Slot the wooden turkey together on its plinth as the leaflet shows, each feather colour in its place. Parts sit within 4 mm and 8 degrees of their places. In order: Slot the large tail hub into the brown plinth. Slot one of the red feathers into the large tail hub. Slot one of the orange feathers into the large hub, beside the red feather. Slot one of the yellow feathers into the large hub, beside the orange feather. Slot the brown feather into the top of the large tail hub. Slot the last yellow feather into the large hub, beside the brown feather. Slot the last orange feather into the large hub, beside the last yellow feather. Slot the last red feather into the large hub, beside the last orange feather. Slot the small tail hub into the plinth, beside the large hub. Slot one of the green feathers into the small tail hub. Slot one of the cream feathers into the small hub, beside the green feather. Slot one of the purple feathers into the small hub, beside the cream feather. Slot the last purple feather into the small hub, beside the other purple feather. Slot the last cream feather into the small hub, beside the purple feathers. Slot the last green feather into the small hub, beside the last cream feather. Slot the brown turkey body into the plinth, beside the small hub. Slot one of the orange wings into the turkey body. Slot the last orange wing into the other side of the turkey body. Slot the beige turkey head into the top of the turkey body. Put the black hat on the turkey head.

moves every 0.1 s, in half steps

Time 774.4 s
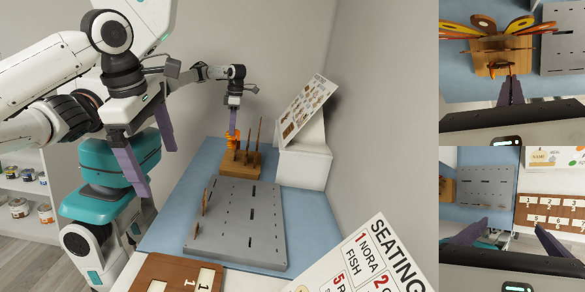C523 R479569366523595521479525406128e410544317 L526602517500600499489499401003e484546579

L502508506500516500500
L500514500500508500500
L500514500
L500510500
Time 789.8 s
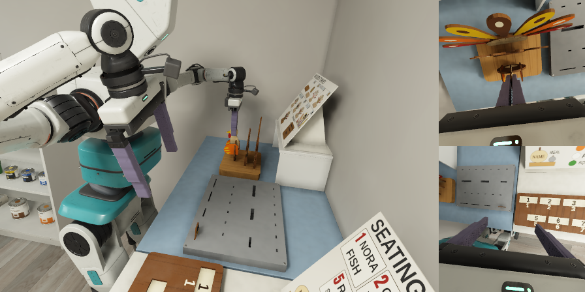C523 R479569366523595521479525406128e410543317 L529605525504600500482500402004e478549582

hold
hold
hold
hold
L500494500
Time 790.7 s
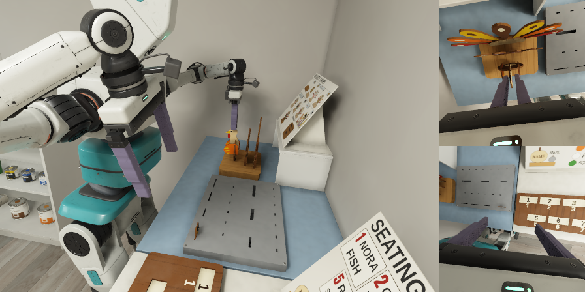C523 R479569366523595521479525406128e410543317 L528596523504600499486500401018e480548581

L486464452500478503500e531470481
L482482432500472500500
L479502413500468500500
L477520402498466501500
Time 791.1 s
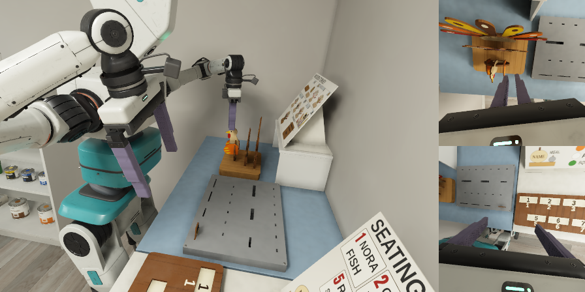C523 R479569366523595521479525406128e410543317 L524593507504600501508500400018e489541575

L476528400498466501500
L476532400498466501500e563472439
L476534400496466501500e562474427
L479536400496466501500e559480424
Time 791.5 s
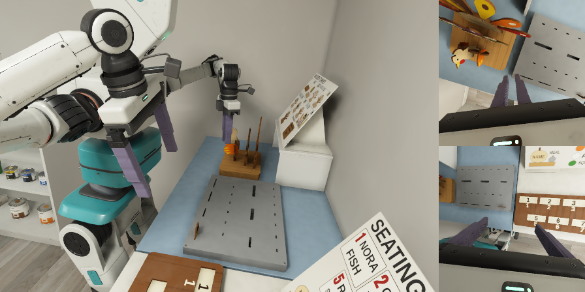C523 R479569366523595521479525405128e410543317 L519600485503600501533500406018e504535561

L479536400497466500500
L476532400498464501500
L476530400497464503500
L477530399496464501500
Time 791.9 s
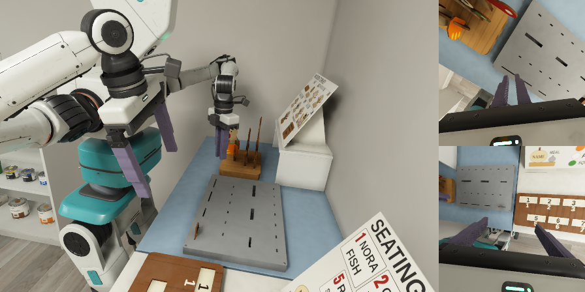C523 R479569366522595520479525405128e410543317 L513607463502600502557500418018e516532540

L479530397497462500500e531492398
L479530397497462500500
L479528397497464500500
L479528397497464500500
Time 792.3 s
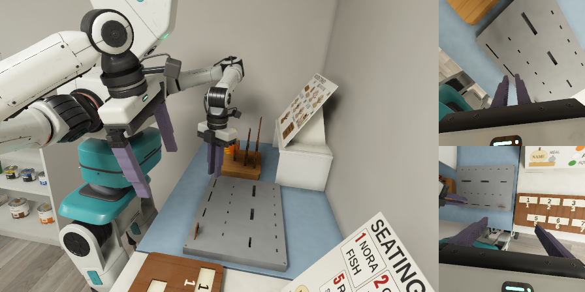C523 R479569366522595521479525405128e410543317 L508614441501600502578500437018e521532515

L479528397497466500500
L479530397497466500500
L479530397496466501500
L479528397496468501500
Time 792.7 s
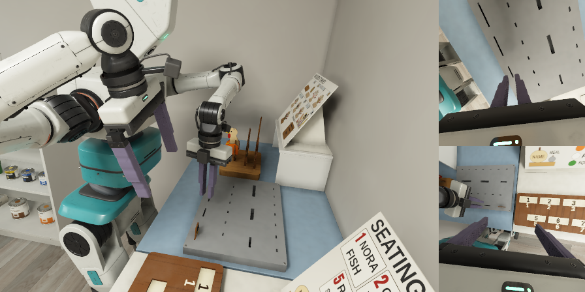C523 R479569366522595520479525405128e410543317 L503620419500600501591501459018e520536492

L481528403497470500500
L483528412497472500500
L487526425496476498500
L489524441497482497500
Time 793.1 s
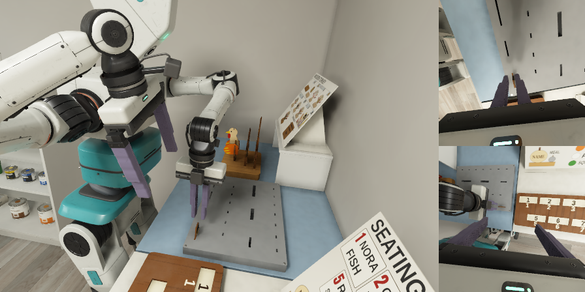C523 R479569366522595521479525405128e410543317 L498626401500600501598500478018e514541474

L495522460499488498500
L499524477497492500500
L501526492
L500524497e499508496
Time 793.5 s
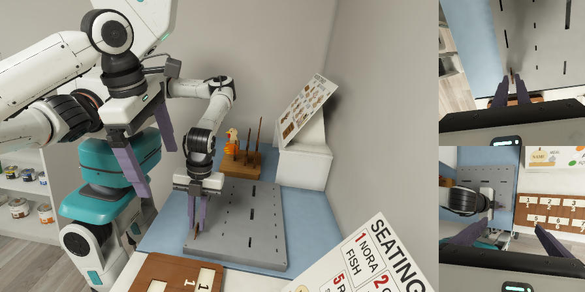C523 R479569366522595521479525406128e410543317 L498631397500600500599500483018e511545469

L500516500e498502494
L500508500
L500504500
hold
hold
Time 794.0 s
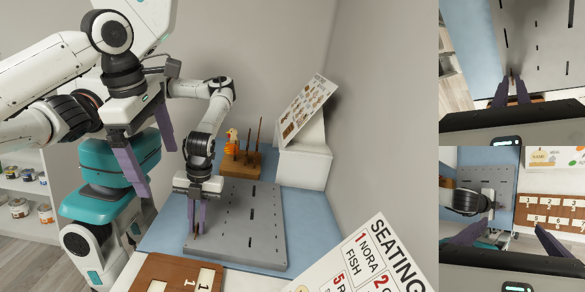C523 R479569366523595521479525406128e410544317 L498633397500600500599500483018e511545468

L500500500500500500482
hold
hold
hold
hold
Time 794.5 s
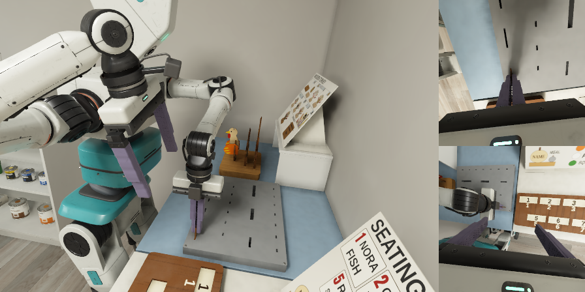C523 R479569366522595521479525406128e410544317 L498633397500600500599499483004e511545468

hold
L500484500
L500470503
L503470519
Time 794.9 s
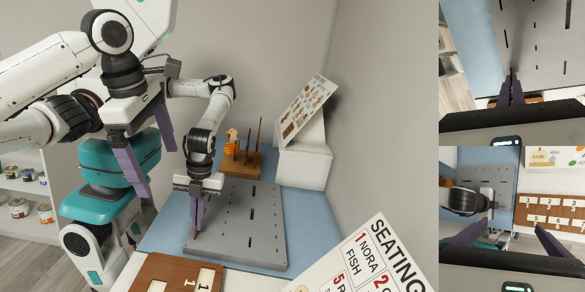C523 R479569366522595521479525406128e410544317 L498630397500600500599500483004e511544469

L508474538
L516472562
L519466581
L520464593
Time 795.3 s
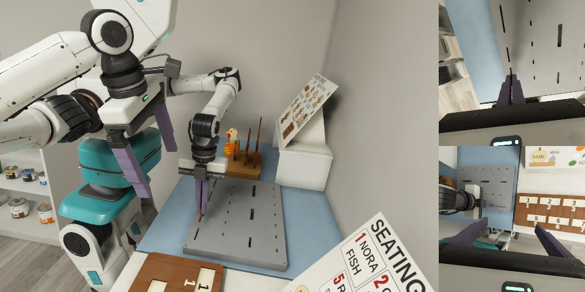C523 R479569366523595521479526406128e410544317 L501623410501600499599499483004e517538482

L522464597502500499500
L521466600
L521466600
L521468600
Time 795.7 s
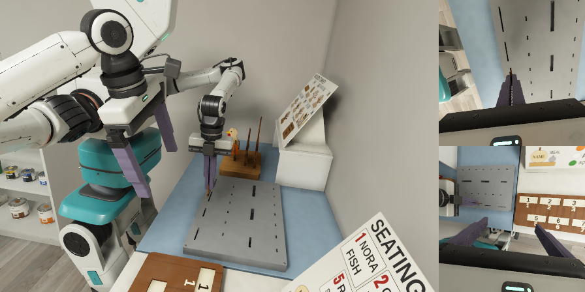C523 R479569366523595521479526406128e410544317 L506616431502600498598498483004e521532504

L523468601e493478600
L524468600503502500500
L524468600
L525470602502500499500
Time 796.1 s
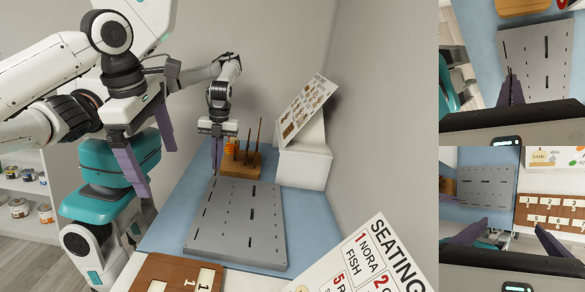C523 R479569366523595521479526406128e410544317 L511608453502600499598498482004e518528527

L525470602
L525470602e456500600
L527470600504500499500
L527470600503500497500
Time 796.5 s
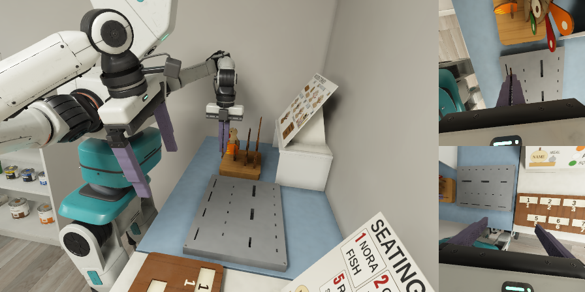C523 R479569366523595521479526406128e410544317 L517602475503600499598497482004e509529550

L527468600
L525468602
L524468600
L524468600
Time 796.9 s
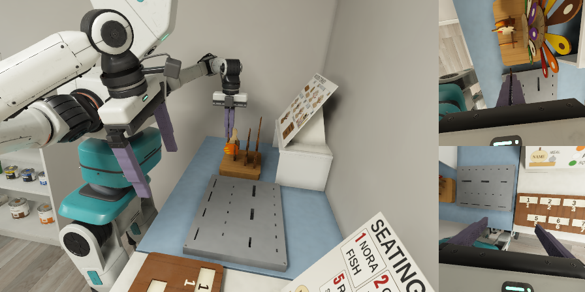C523 R479569366523595521479526406128e410544317 L522595496504600498598496482004e496535568

L526468599502500499500e442524549
L523470593e447520539
L520474583e459520529
L517482567e470516520
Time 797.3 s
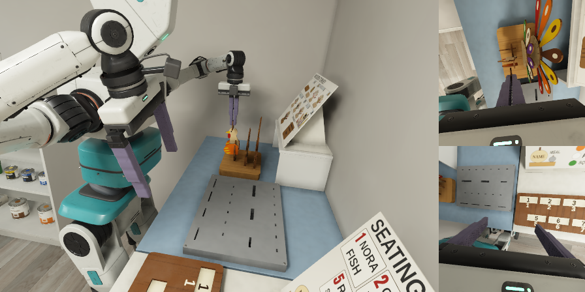C523 R479569366523595521479525406128e410543317 L527588516504600498598495482004e484541578

L513490552
L510500533503500497500
L507510518
L502514506
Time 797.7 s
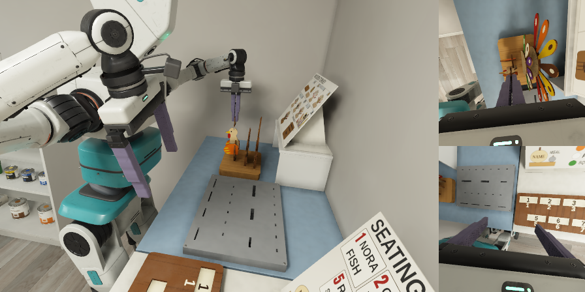C523 R479569366522595521479525406128e410543317 L529588524506600499598494482004e480543580

L501512502
hold
L500504500
hold
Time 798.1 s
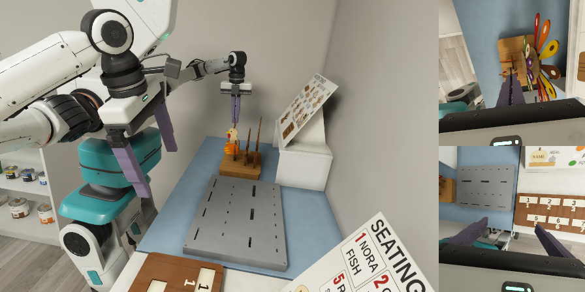C523 R479569366523595521479525406128e410543317 L529590524506600499598494482004e480544581

hold
hold
L497500500
L496502501499502498500
L496504501
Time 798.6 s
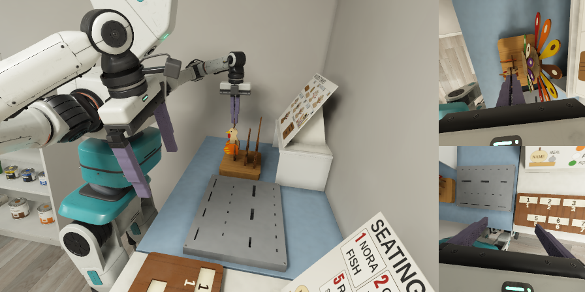C523 R479569366522595521479525406128e410543317 L529590524506600499598494481004e479544581

L497504503
L498504501
L500508500
L502512499
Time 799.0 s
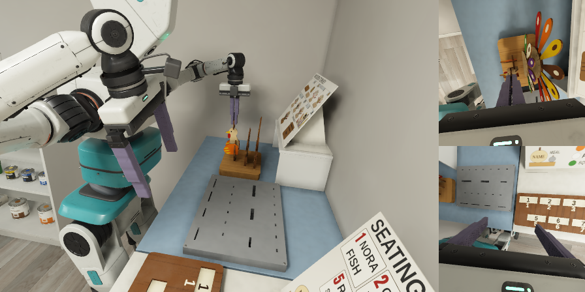C523 R479569366523595521479525406128e410543317 L528592525506600499598494481004e479545581

L502512499
L500510500
L501510502
L501512502
